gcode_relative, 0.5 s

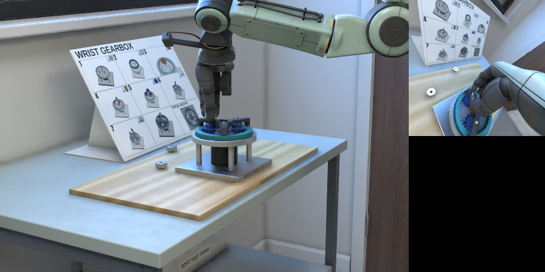R 511 129 143, 0 -2 -100, 60 -80 2, 21, tips 17 36 149, 31 75 150, 8 76 150, -13 52 67. Camera -422 1288 451, 62 -75 -24, -78 -63 -2

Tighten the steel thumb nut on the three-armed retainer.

G91 G1 X-0.8 Y-0.3 Z0.3 A0.1 B0.1 C39.0 S29.5
M100 (thumb) 1.9 -4.5 0.1
M100 (index) -0.2 3.9 -0.1
M100 (middle) 0.1 6.7 -0.7
M100 (ring) 0.0 -2.6 10.2
